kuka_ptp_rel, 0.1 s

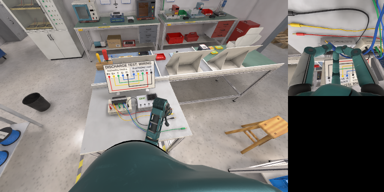R joints 32 11 118 -20 -107 -94, 442 -207 125, 49 11 -86, 40 85 34, 7, tips 0 -21 153, 6 4 149, -6 3 149. Torso joints 704. Base. Camera 102 -19 791, 59 -15 -79, -25 -97 0

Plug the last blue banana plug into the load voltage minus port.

PTP_REL {A1 0.35, A2 0.18, A3 -0.59, A4 3.59, A5 0.03, A6 3.31}
GRIP(0.0)
